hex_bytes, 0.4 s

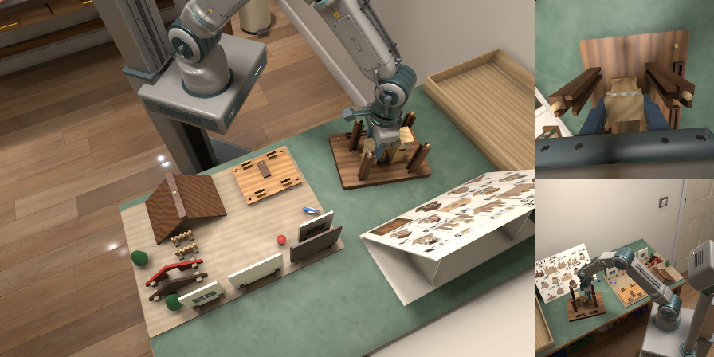R 242 746 510, 1 100 -1, -14 1 99, 47. Base. Camera 841, -5 87 49, 100 6 0

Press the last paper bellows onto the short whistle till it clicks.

7F98007C3800800800A9C800800800
